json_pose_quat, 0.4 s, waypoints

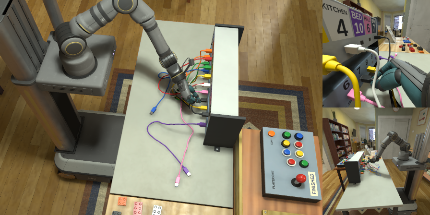R 565 -60 85, 75 -2 -66, -2 -100 1, 0, tips 10 35 104, 14 46 106, 6 38 53. Base. Camera 490 -824 1262, -6 51 -86, 99 12 0
{"arm": {"position": [0.565, -0.060, 0.085], "rotation": [0.009, 0.912, -0.009, 0.409], "gripper": 0.000, "thumb": [0.010, 0.035, 0.104], "index": [0.014, 0.046, 0.106], "middle": [0.006, 0.038, 0.053]}, "base": [0.000, 0.000, 0.000]}

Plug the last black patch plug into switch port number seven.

{"arm": {"position": [0.560, -0.057, 0.088], "rotation": [0.007, 0.912, -0.006, 0.411], "gripper": 0.011, "thumb": [0.013, 0.022, 0.105], "index": [0.013, 0.057, 0.105], "middle": [0.006, 0.036, 0.059]}}
